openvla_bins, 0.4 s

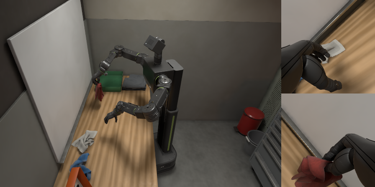R -397 -84 1699, -2 81 59, -97 13 -21, 0, tips 3 29 104, 17 37 104, 4 45 107, -11 41 103, -23 40 92. L -235 224 1519, -3 80 60, 100 3 1, 59, tips 12 -3 104, 18 -76 105, 3 -75 105, -11 -76 102, -23 -74 92. Base. Camera 1254, 2 -81 -59

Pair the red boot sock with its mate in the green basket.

128 128 129 128 128 128 0 128 128 128 128 128 128 128 128 128 129 124 126 128 128 128 128 127 128 128 128 128 189 128 128 128 128 128 128 128 128 128 128 128 128 128 128 128 120 94 94
